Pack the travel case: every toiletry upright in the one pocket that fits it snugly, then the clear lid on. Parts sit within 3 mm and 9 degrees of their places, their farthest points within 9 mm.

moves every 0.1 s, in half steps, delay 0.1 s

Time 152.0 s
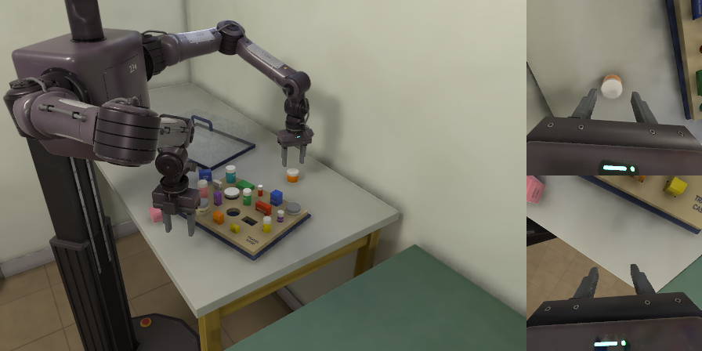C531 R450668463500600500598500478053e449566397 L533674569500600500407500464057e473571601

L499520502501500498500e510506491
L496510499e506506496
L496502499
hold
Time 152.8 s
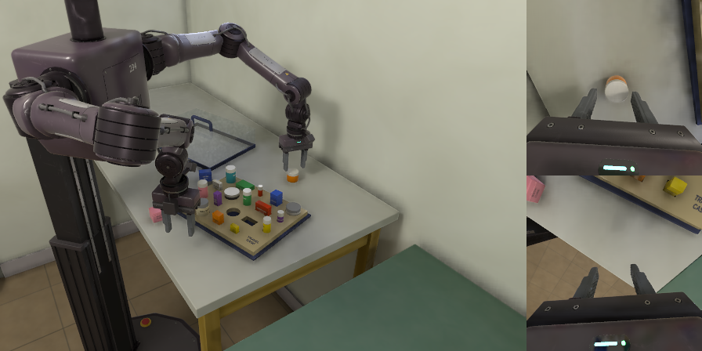C531 R450668463500600500598500478053e449566397 L533680570500600500407500464057e475573600

L494530500500500500480
L496524499
L497514497
hold
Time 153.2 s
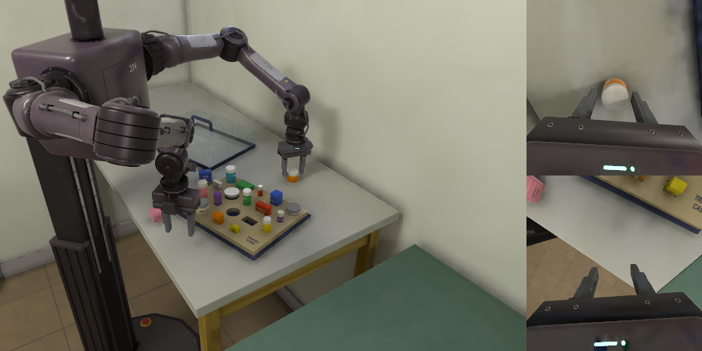C531 R450668463500600500598500478053e449566397 L532686570500600500407500464057e476576599

hold
hold
hold
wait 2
L497486497
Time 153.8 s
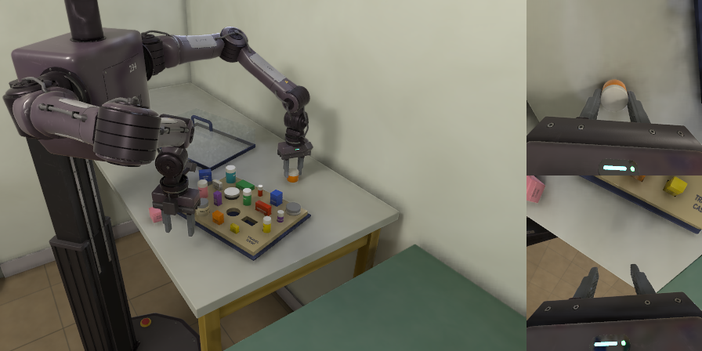C531 R450668463500600500598500478053e449566397 L533686570500600500407500464042e476576598

L492470493
L481456481500496500500
L468448464500492500500
L455446447500488500500
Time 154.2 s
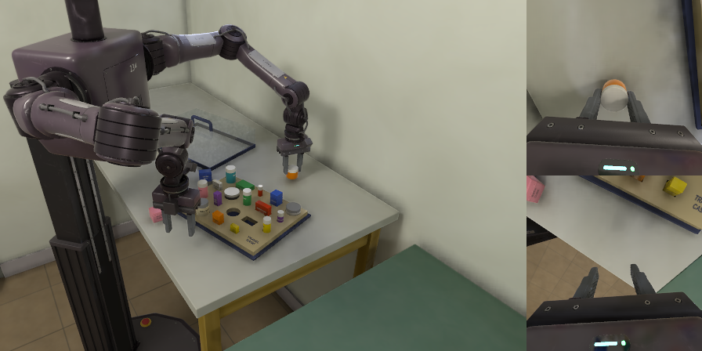C531 R451668463500600500598500478053e449566397 L531681568500600500407500462042e474574601

L443450432500484500500e494482504
L438458427500482500500e504482493
L437466424501482503500
L436472421499484502500
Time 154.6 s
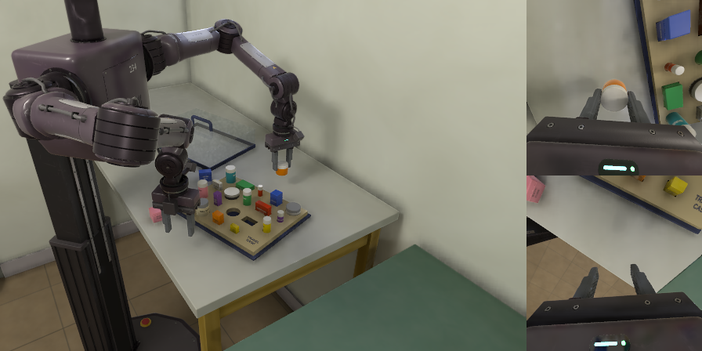C531 R450668463500600500597500478053e449565397 L520670555501600500412501452042e472570603

L435474423500484500500
L435472423500482500500
L434472421499482502500
L434476421499482502500e531486458
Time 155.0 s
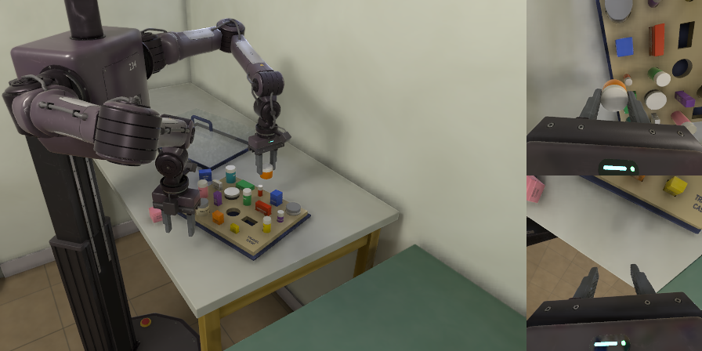C531 R450668463500600500598500478053e449565398 L506664538501600500419501441042e475569600

L436482421500482500500e535472446
L436494421500482500500e537482439
L437510424500482500500e538502430
L445536437499484502500e533522433
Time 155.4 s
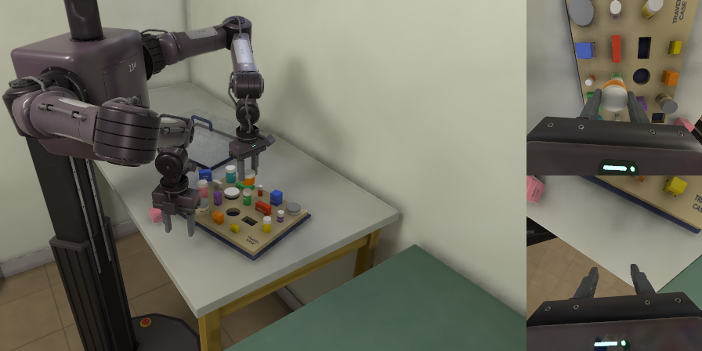C531 R450668463500600500598500478053e449565397 L492660521501600500428501430042e482565588

L459556452497488501500
L475562473498494499500
L489556490
L496540499
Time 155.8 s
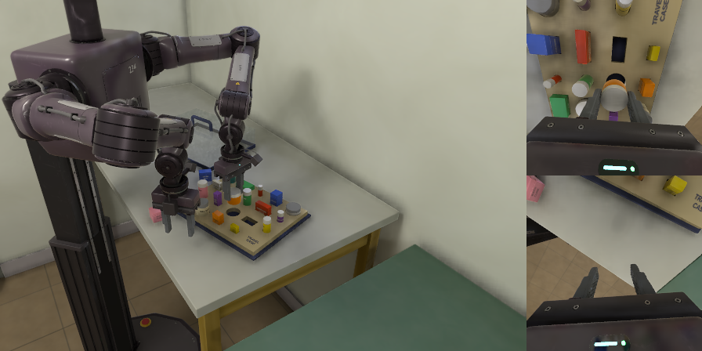C531 R450668462500600500598500478053e449566397 L482672510500600500435500424042e488572576

L497524501
L497512501
hold
hold
